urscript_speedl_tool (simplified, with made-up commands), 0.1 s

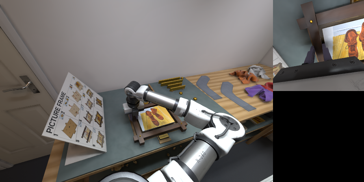R -16 528 381, 1 100 0, 96 -1 30, 25. Base. Camera 1427, 0 64 77, 100 0 0

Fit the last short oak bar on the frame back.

speedl(in_tool([0.000, 0.000, 0.000, 0.00, 0.00, 0.00]), a=5)
rq_move(162)
set_base([0.000, 0.000, 0.00])
